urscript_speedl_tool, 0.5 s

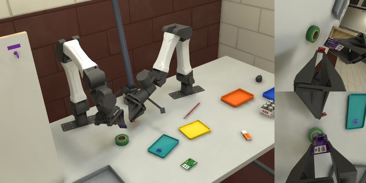R -125 771 1094, 26 96 -2, 84 -24 -49, 39. L -74 795 1151, -67 43 -60, -27 -90 -35, 15. Camera 875, -3 49 87, 100 6 0

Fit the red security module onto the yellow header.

speedl(in_tool([0.000, 0.000, 0.000, 0.00, 0.00, 0.00]), a=5) # right
rq_move(157) # right
speedl(in_tool([-0.027, 0.047, 0.036, -0.11, -0.12, 0.36]), a=5) # left
rq_move(239) # left
